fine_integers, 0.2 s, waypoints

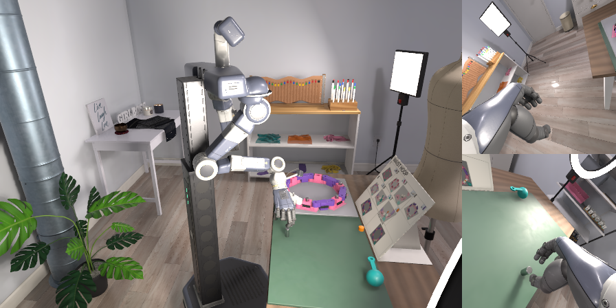R 172 -319 86, 0 0 -100, -15 -99 0, 29, tips 15 25 124, 24 69 125, 6 69 125, -10 40 66, -21 39 59. L 303 471 212, 0 0 -100, -100 -8 0, 49, tips 15 -15 124, 21 -79 125, 4 -79 125, -12 -79 122, -28 -81 109. Base. Camera -400 -1278 849, 31 87 -38, 94 -35 -4
17154,-31938,8633,31317,-2351,12,2917,1493,2474,12444,2353,6918,12498,644,6864,12507,-1007,3993,6644,-2111,3908,5926,30260,47086,21188,-23112,21275,6,4855,1510,-1515,12427,2098,-7873,12541,413,-7867,12526,-1243,-7936,12164,-2756,-8143,10914,0,0,0

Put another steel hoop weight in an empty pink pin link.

17184,-31985,8130,31317,-2347,13,2949,1494,2488,12443,2355,6912,12499,629,6842,12510,-1010,3992,6638,-2074,3911,5943,30264,47080,21186,-23111,21273,19,4883,1526,-1465,12407,2095,-7898,12551,414,-7820,12538,-1246,-7918,12161,-2749,-8128,10915,-2,3,2
